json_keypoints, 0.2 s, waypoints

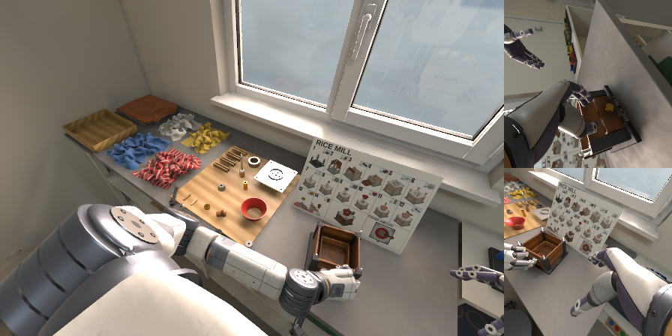R 533 -199 221, -22 37 -90, 86 51 0, 96, tips 15 -12 123, 21 106 124, 4 106 125, -13 107 122, -28 104 102. L 449 40 92, 65 28 -70, -40 92 0, 40, tips 14 -19 124, 24 -74 125, 6 -74 125, -10 -41 62, -21 -39 58. Base. Camera 110 56 754, 53 49 -69, 68 -74 0
{"right": {"points": [558.8, -243.8, 329.5, 482.8, -228.8, 221.1, 582.5, -169.5, 221.4], "thumb": [15.0, -12.1, 123.1], "index": [21.1, 105.7, 124.2], "middle": [4.0, 106.4, 125.3], "ring": [-12.5, 106.7, 121.6], "little": [-28.1, 104.4, 102.2]}, "left": {"points": [370.3, 6.2, 176.7, 436.7, 67.3, 92.0, 460.5, 12.0, 92.2], "thumb": [14.5, -19.0, 124.3], "index": [23.9, -74.2, 125.2], "middle": [6.5, -74.2, 125.1], "ring": [-9.6, -40.5, 62.0], "little": [-21.1, -38.9, 57.7]}, "base": [0.0, 0.0, 0.000]}

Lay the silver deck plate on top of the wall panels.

{"right": {"points": [559.2, -243.3, 329.8, 483.1, -228.4, 221.4, 582.8, -169.1, 221.7], "thumb": [14.9, -12.0, 123.1], "index": [21.1, 105.6, 124.3], "ring": [-12.6, 106.7, 121.6], "little": [-28.2, 104.3, 102.2]}, "left": {"points": [370.4, 6.0, 208.7, 436.6, 67.3, 124.0, 460.6, 11.9, 124.2], "thumb": [14.4, -18.8, 124.3], "index": [23.9, -74.3, 125.2], "middle": [6.4, -73.7, 125.2], "ring": [-9.6, -40.5, 63.1], "little": [-21.1, -38.9, 59.5]}, "base": [0.0, -0.1, 0.000]}
